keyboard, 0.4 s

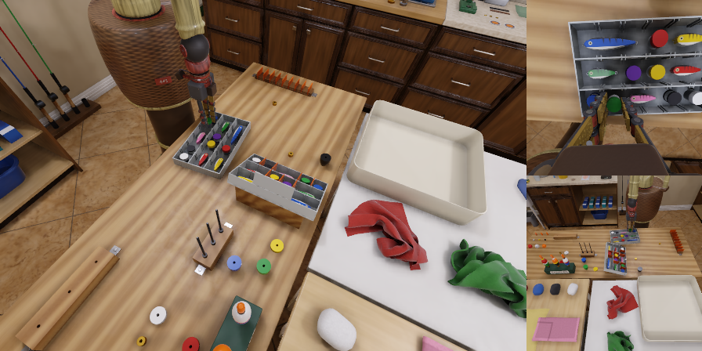R -183 656 735, 0 100 0, -35 0 -94, 27. Base. Camera 707, 4 81 59, 100 -5 0

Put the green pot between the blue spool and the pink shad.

> f16 w1 z15
